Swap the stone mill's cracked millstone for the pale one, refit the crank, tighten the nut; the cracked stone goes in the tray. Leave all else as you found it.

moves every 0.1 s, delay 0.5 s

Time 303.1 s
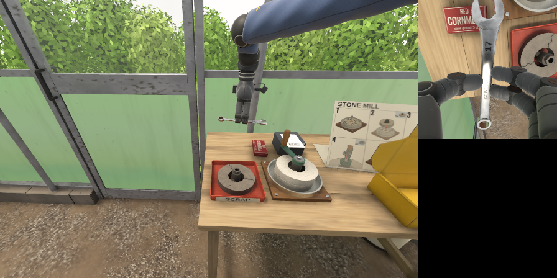C533 R534585421500600499476499403010t500482659i515514661m485514661e596474328 E507532

R501535537502496499500
R501534534501497499500
R501531526501498500500e479540519
R501528517
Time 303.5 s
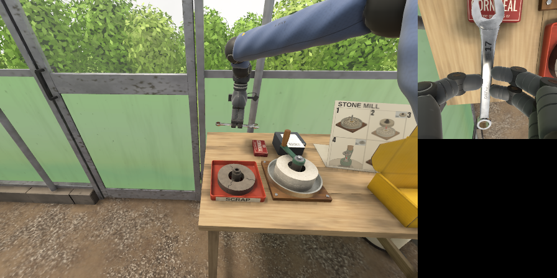C533 R533599436500600499482499402010t500482659i515514661m485514661e584487340 E507532

R502524510
R500521505502499499500
R499518501
R499513500e500518506
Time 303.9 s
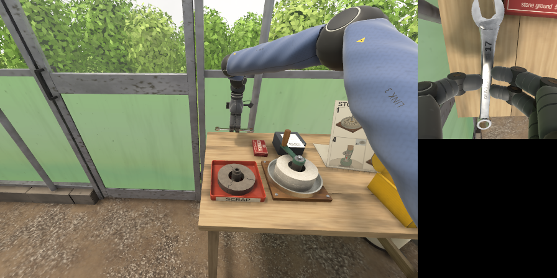C533 R533614453500600499487499401010t500482659i515514661m485514661e572503350 E507532

R500506499
hold
R500499498500500500500
R499499499
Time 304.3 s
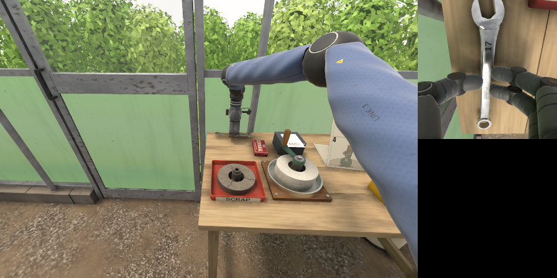C533 R534627459500600500489500401010t500482659i515514661m485514661e569514354 E507532

hold
Rt500510495i500491495m500492496
Rt500503498i500497498m500497498
Rt500499500i500501500m500501500
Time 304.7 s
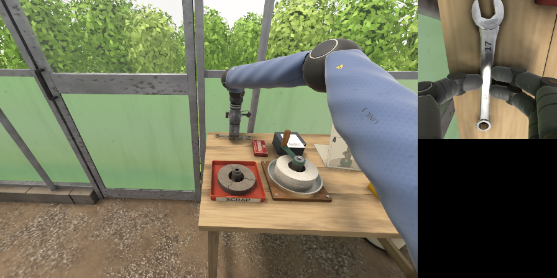C533 R534630459500600500489500401010t500482660i515514660m485514660e571517355 E507532

Rt500498500i500503500m500502500
Rt500496500i500504500m500504500
Rt500495500i500505500m500505500
R499496499t500489500i500512500m500512500
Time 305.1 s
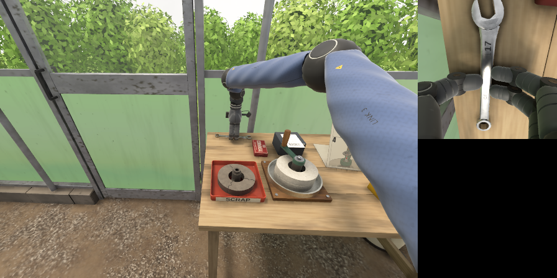C533 R534630459500600500489500401010t500482660i515514660m485514660e571517355 E507532

R499488499t500487500i500516500m500516500
R499479498i500513500
R500471496505500500500
R501467494510500501500
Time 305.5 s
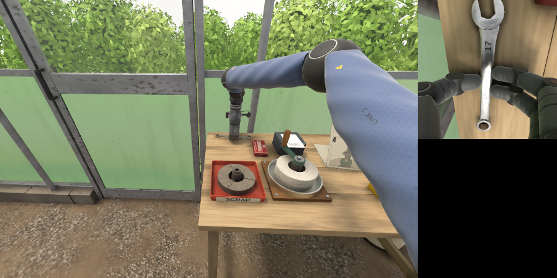C533 R534630459500600500489500401015t500479660i515517660m485516660e571517355 E507532

R502466492516500502500
R501471491520500502500t500500499
R500472490522500502500
R499469489526500503500
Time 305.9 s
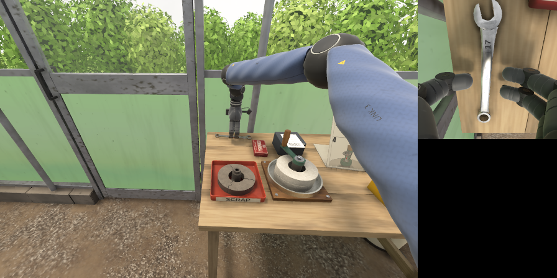C533 R534624458500600501489501401043t500466660i515532660m485531660e571515354 E507532

R499465487530500504500e558484467
R499465486529499504500
R499469488525499503500
R499477492520500502500
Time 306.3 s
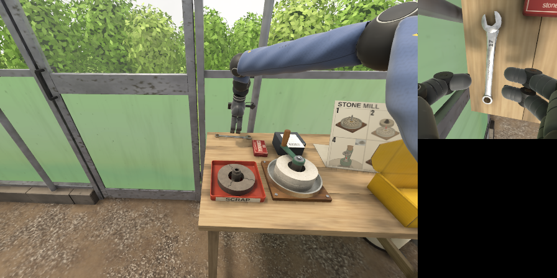C533 R535611456499596527488526404045t500465659i515533660m485533660e592502346 E507532

R499485495514500502500
R500492497507499501500
hold
R499498499501500500500
